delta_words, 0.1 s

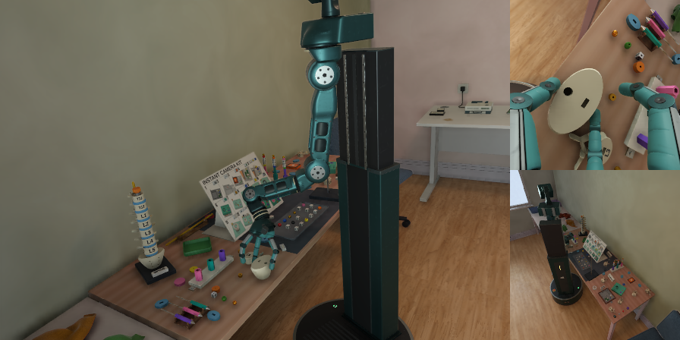R -92 784 1218, -32 84 -44, -88 -9 47, 75, tips 0 -67 152, 43 25 153, -17 10 153. Base. Camera 841, -4 33 94, 99 12 0

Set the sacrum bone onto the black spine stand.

R left 1 down 2 tipaway 0 open 1t500500500i500500500m500500500 B500500500
